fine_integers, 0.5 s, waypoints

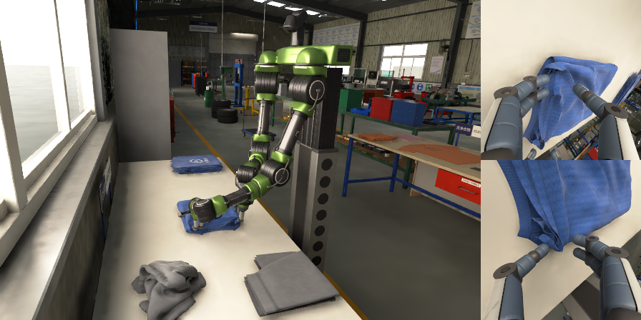R 335 117 63, 0 -54 -84, -17 -83 54, 36, tips 0 -27 145, 12 26 147, -12 26 147. L 550 127 61, 0 -60 -80, 17 -79 59, 36, tips 0 27 146, 12 -26 147, -12 -26 147. Base. Camera 767 1442 746, -30 -91 -28, -95 30 3
33510,11676,6259,25579,-2202,680,3591,0,-2698,14542,1152,2590,14658,-1151,2616,14665,54984,12688,6066,24885,2180,-709,3588,0,2737,14583,1152,-2566,14698,-1151,-2556,14688,0,0,0

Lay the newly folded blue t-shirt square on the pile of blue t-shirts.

33566,13485,10328,26773,-2301,592,3608,0,-2626,14536,1151,2569,14653,-1151,2569,14659,54920,14610,10083,26081,2297,-609,3571,0,2746,14578,1151,-2579,14692,-1151,-2568,14682,-1,-15,1
